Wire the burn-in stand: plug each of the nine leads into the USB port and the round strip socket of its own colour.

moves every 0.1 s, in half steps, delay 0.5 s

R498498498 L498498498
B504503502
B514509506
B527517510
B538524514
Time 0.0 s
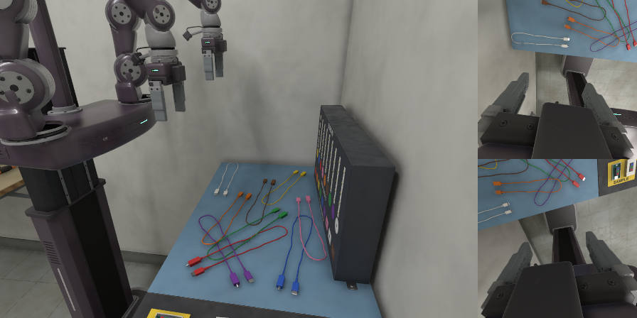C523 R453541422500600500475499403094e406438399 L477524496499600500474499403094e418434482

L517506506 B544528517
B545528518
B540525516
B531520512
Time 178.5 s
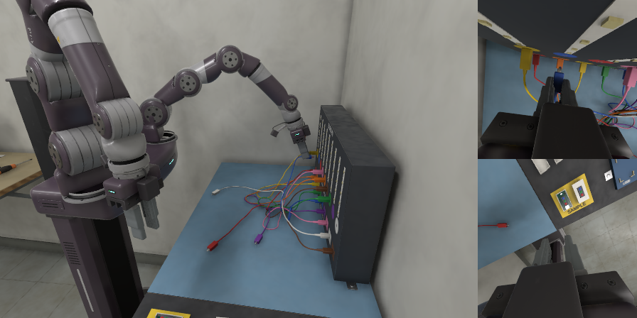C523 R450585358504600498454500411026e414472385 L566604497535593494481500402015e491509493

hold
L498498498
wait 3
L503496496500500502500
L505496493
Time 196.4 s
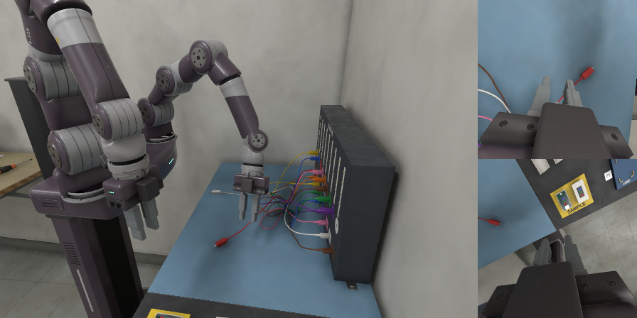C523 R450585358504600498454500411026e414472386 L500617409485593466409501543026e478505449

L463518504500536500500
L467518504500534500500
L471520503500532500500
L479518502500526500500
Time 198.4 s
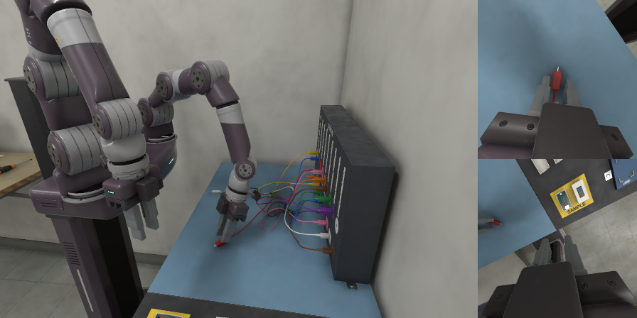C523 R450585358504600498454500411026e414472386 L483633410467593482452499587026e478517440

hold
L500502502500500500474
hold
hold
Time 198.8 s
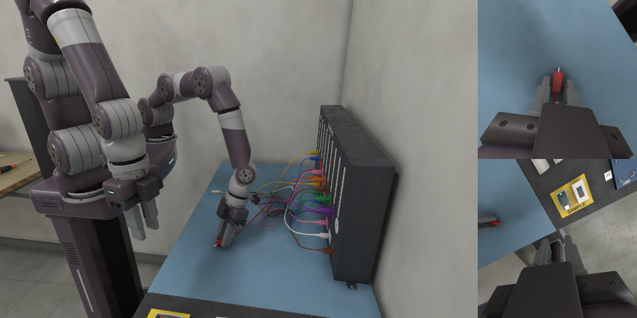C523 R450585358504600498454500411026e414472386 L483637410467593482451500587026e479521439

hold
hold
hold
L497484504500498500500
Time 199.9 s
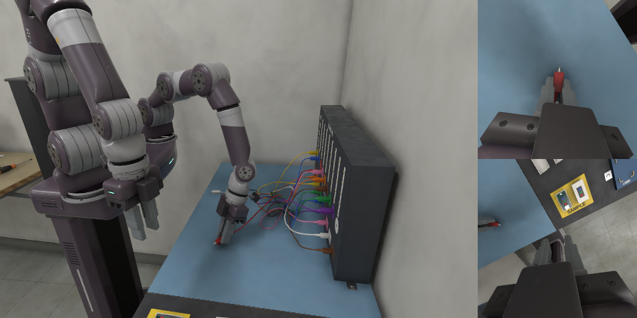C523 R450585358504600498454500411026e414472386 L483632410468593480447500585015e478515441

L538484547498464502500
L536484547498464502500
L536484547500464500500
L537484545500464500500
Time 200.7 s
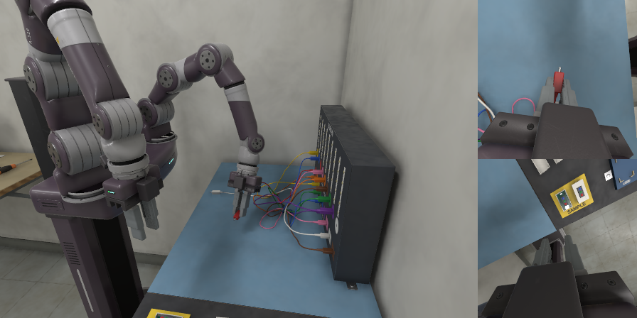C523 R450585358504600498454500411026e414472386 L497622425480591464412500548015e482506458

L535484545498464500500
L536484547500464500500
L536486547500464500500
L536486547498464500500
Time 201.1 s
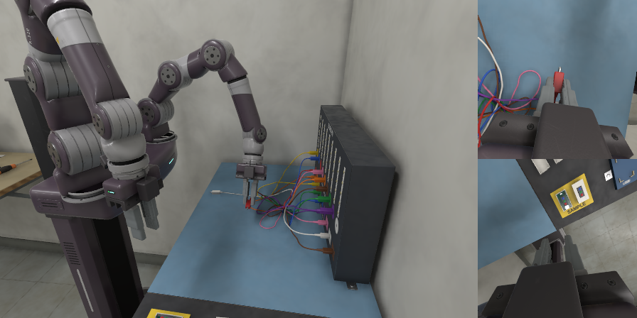C523 R450585358504600498454500411026e414472386 L506618436492590458402500519015e483503470

L537484545498462500500
L537484545498462498500
L537484545498464498500
L537484545498464498500
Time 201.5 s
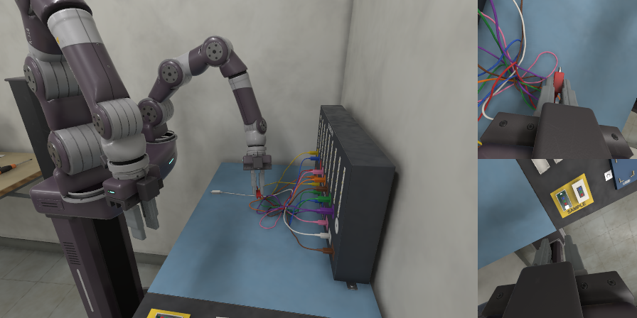C523 R450585358504600498454500411026e414472386 L514615445502590456400500494015e482501476

L539484543498464498500
L539484541498464498500
L539484541500464498500
L539484541500464498500
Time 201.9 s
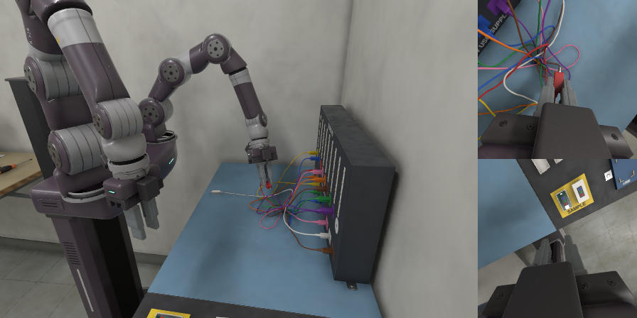C523 R450585358504600498454500411026e414472386 L524612457517589458407500463015e481499483

L543484542498462498500
L544486538498464498500
L546486537498464498500
L549484533501462496500
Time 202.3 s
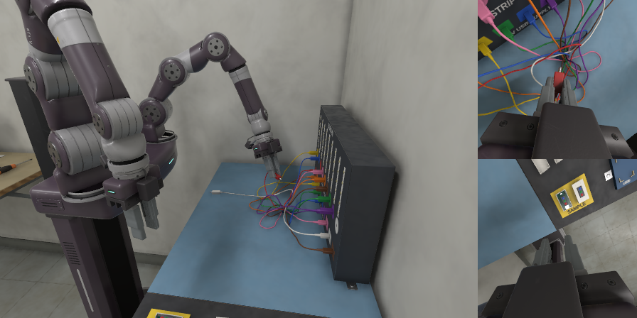C523 R450585358504600498454500411026e414472386 L532609465527588462419500441015e481498487

L552488526501462496500
L553490520499466496500
L548494515499470496500
L543496510500472498500
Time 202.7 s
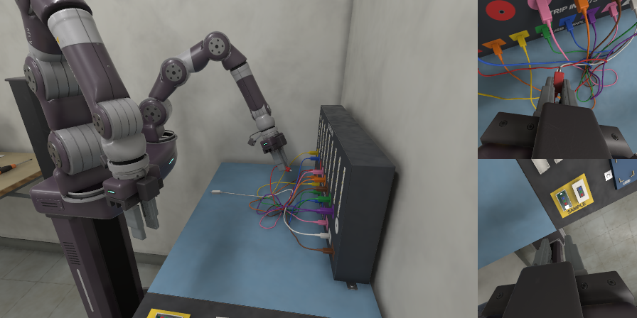C523 R450585358504600498454500411026e414472386 L541606474538588470438499421015e481498489

L536500502500476498500
L529504499500482498500
L521504498500490498500
L515504497500494498500
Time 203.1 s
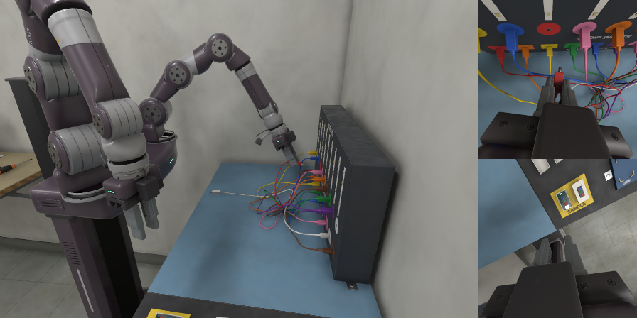C523 R450585358504600498454500411026e414472386 L553604480546587481463500407015e484500489

hold
L500500500
L498498500
hold
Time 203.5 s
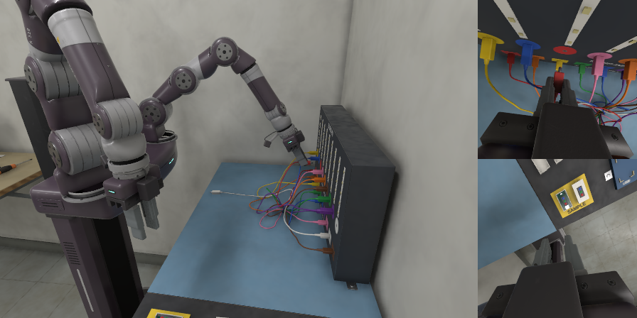C523 R450585358504600498454500411026e414472386 L561605482549586490480500402015e488502486

hold
hold
hold
L500500498498500500500
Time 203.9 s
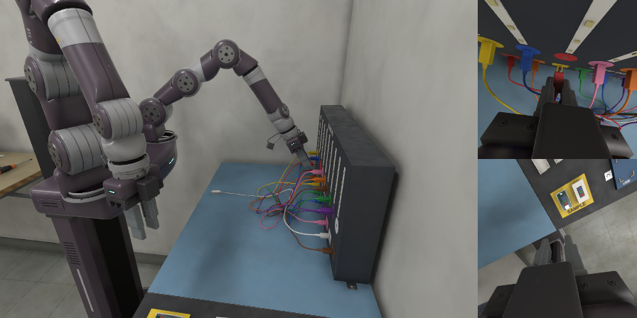C523 R450585358504600498454500411026e414472386 L563606481550586492483500401015e489504486

L505500495498500498500
L505500493
L505500493498500498500
L507498495
L509498497
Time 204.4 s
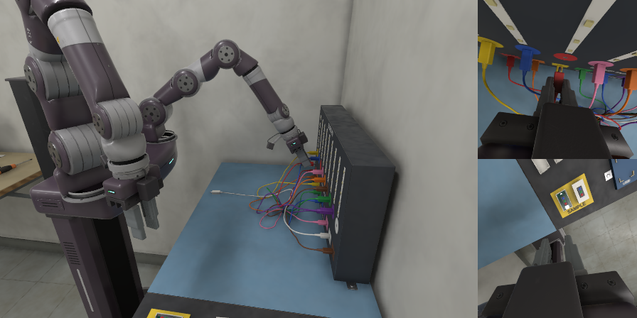C523 R450585358504600498454500411026e414472386 L563606481550586491483500401015e489504486

L509498497
L511498498
L511498498
L511498498
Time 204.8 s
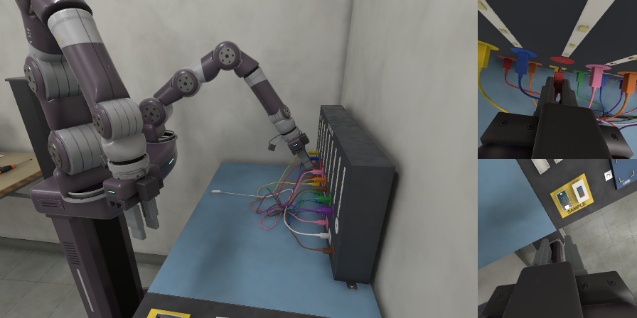C523 R450585358504600498454500411026e414472386 L565606479551585490483499401015e490505485

L516496499501500496500
L527494497499500494500
L535494496499500492500
L537494496500500490500
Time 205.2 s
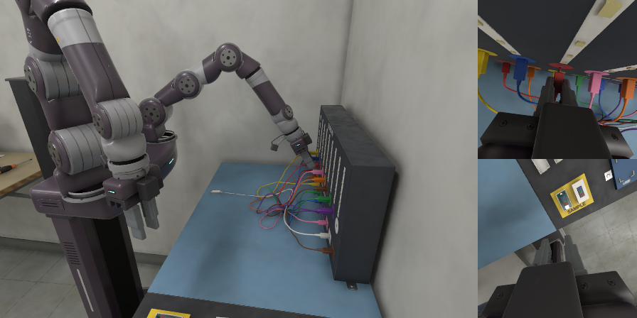C523 R450585358504600498454500411026e414472386 L568606479551585490483499401015e490506485

L537494496
hold
L518496499500500498500
L508498501500500500500
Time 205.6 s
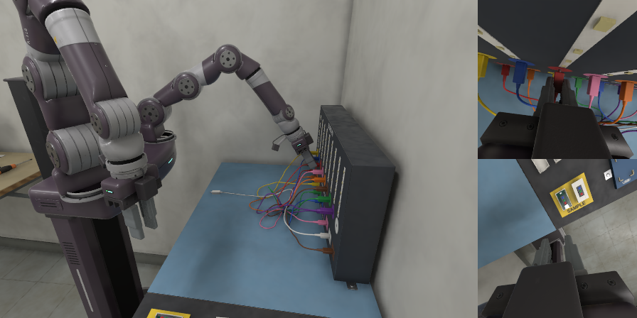C523 R449585358504600498454500411026e414472386 L569606479552585490483499402015e491508485

L502498502500498500500
L500500502502498500500
L500500502502500500500
L500500502500500500500
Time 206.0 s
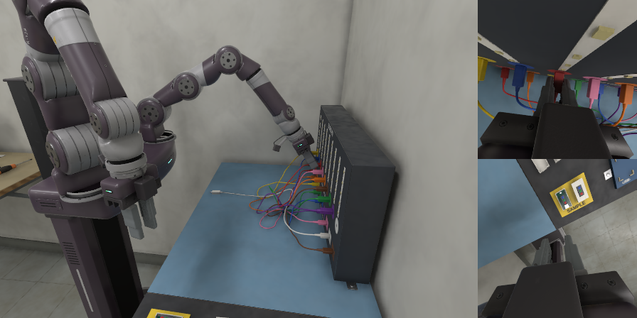C523 R449585358504600498454500411026e414472386 L570606479553584490482499402015e492509485

hold
hold
L500500502500500500511
hold
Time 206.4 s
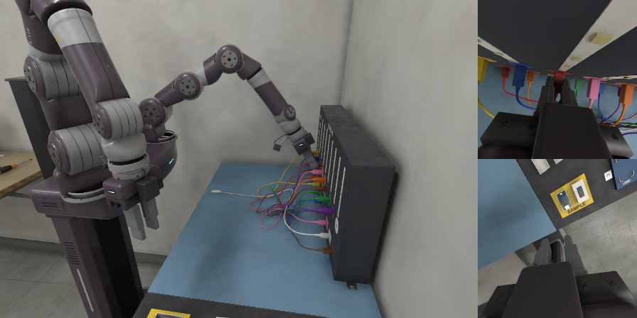C523 R450585358504600498454500411026e414472386 L570606479551585490482500402015e491508485

hold
hold
L496494501
L487480502
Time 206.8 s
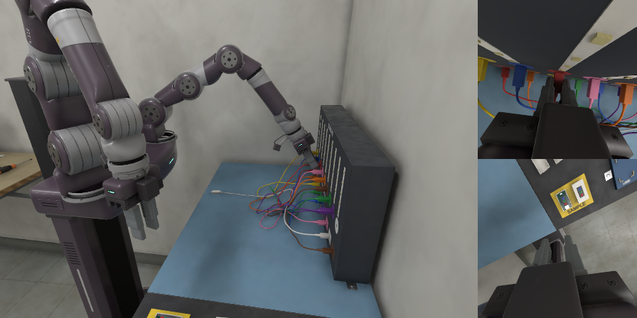C523 R450585358504600498454500411026e414472386 L570606479551585490482499402015e491508485

L475466506500504502500
L449454511501514506500
L426448517503522509500
L407452522504528511500
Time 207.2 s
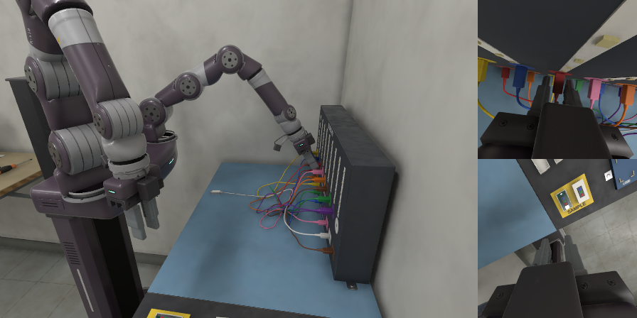C523 R450585358504600498454500411026e414472386 L570606479551585490482499402026e491508485

L396460524506532513500
L394466524505532515500
L392468524505532515500
L392470526506532513500
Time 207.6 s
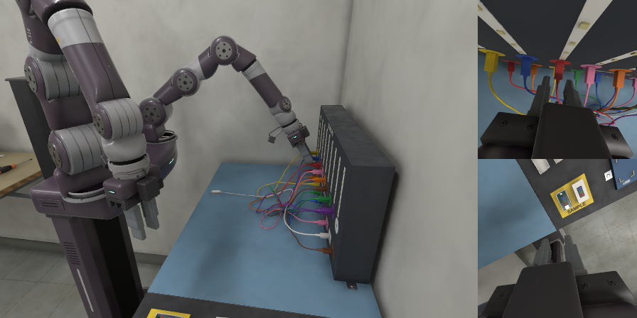C523 R450585358504600498454500411026e414472386 L560597481548587486473499404026e484497487

L392470526508532512500
L392470526508532512500
L394472526508530512500
L400474523508528512500
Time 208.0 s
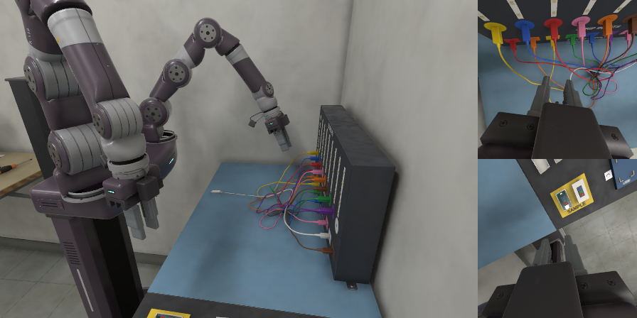C523 R450585358504600498454500411026e414472386 L541589486537591481454500411026e474488491

L413478519508526512500
L430482516506522509500
L447484511505516507500
L464490508503510505500
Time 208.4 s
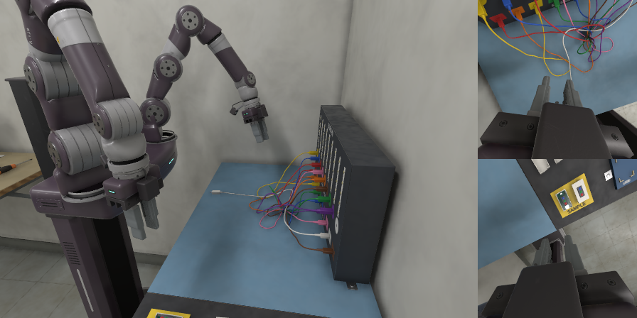C523 R450585358504600498454500411026e414472386 L517583491526594478434501425026e459479493

L477494506
L487496502502502502500
hold
L498500500
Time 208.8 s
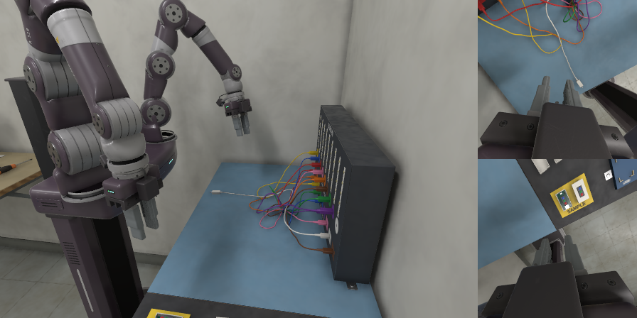C523 R450585358504600498454500411026e414472386 L500578495517596480422500437026e446473492

L498500500500500500500
hold
hold
hold
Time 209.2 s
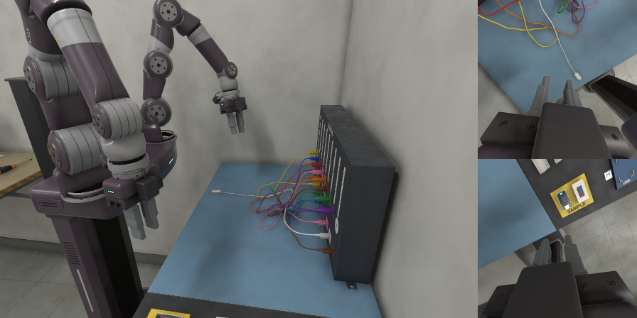C523 R450585358504600498454500411026e414472386 L496577496515597481420500440026e442472492

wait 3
B501504500
B505516500
B510531500
L506504511 B513541500
B514544500
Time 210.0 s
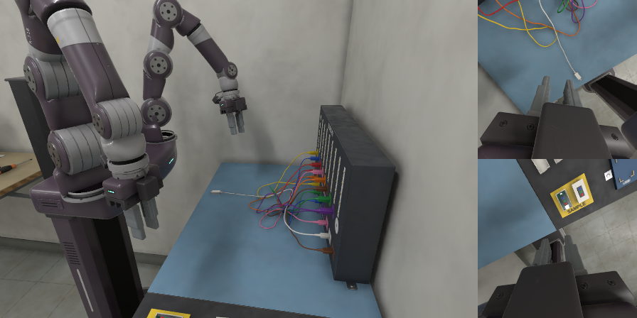C523 R450585358504600498454500411026e414472386 L496577496514597481420500440026e442472492

B512540500
B508527500
hold
hold
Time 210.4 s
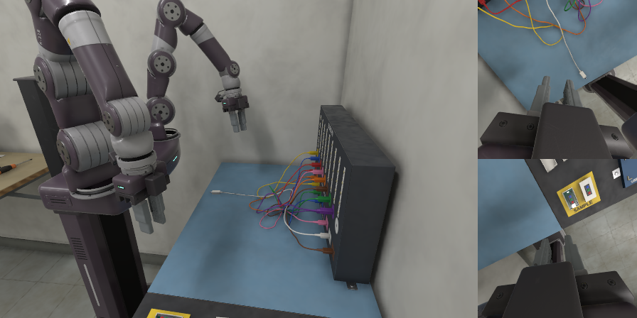C523 R453585366504600498454500411026e417472392 L500576504515597481420500440026e445472498

hold
hold
hold
hold
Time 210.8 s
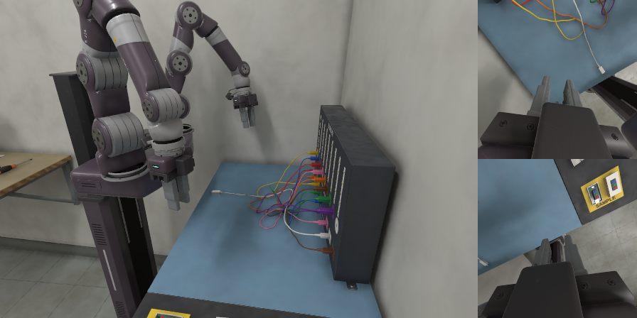C523 R462585382504600497454499411026e426472407 L509578520514597480420499440026e453472513

hold
hold
R498500500 L494498497
R501502516500498500500 L483504503500498500500
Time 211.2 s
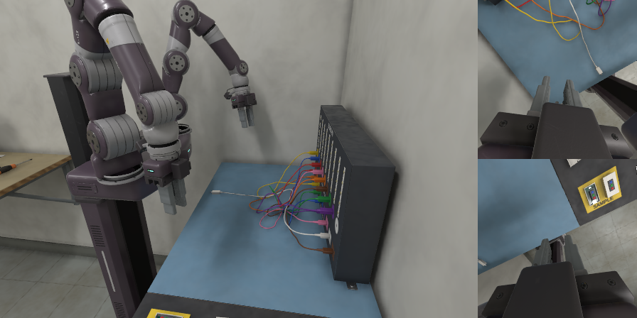C523 R461585380504600498454500411026e425472407 L507577518514597481420500440026e453472513

R504504533500494500500 L472508509500494500500
R505506540500482498500e491502515 L472508509502484502500
R503508541499470496500e489502514 L477506506504472503500
R503508541499464496500e492500513 L479506504506466503500
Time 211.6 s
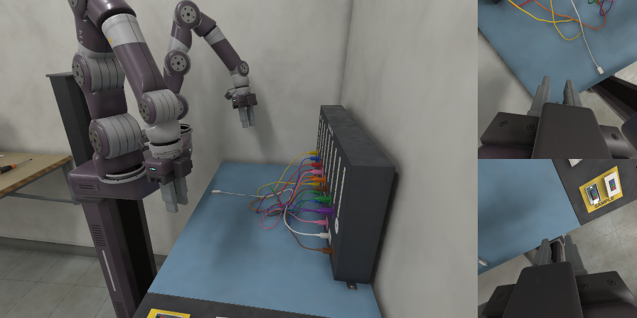C523 R461585380504600498454500411026e426472407 L507577518514597481420500440026e453472513

R505506541501462496500e495500507 L477506502505464505500e480502488
R507508542501462496500e497502508 L479506502505462507500
R505508541501462496500 L479504504503464507500
R505508543501462496500 L479506506503464507500
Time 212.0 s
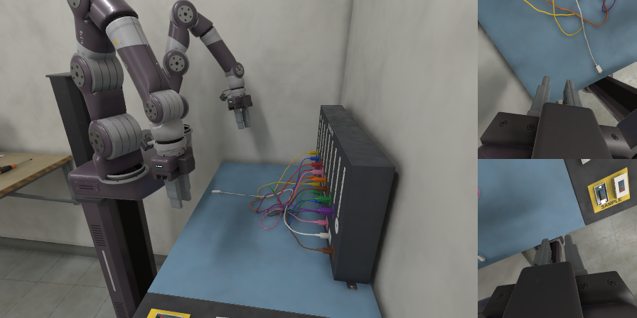C523 R462587388506600497466499406026e424472410 L502579520516597484428500430026e450472513

R504508545503462496500 L479506506503462507500
R506508544503462496500 L479506504503464507500
R505508541503462496500 L479506504501464506500
R504508543503460496500 L479506504501462506500
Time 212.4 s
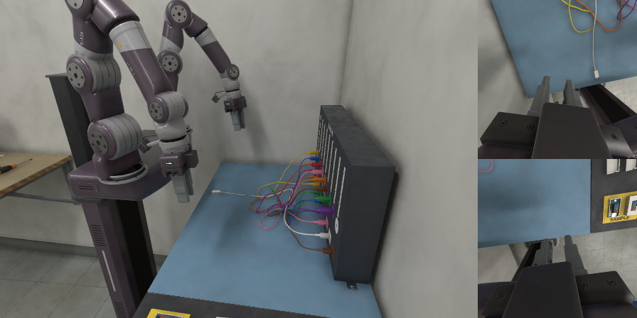C523 R463588396508600498490499400026e423472411 L498580520515598491448500415026e446472511

R504510545503460496500 L481506505501464506500
R504508543503462496500 L481506503501468506500
R504508543503462496500 L483504503501472506500
R504508543503462496500 L487504504499476504500
